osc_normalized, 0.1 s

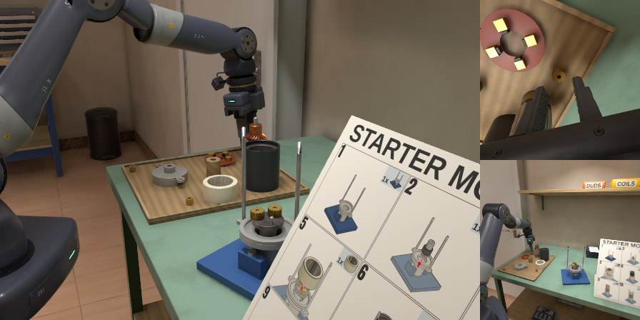R 506 368 57, 13 -6 -99, 40 92 0, 33. Camera 577 -656 394, -9 93 -35, 100 9 -1

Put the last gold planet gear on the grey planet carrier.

[-0.004, 0.000, -0.035, 0.000, 0.000, 0.000, 0.39]
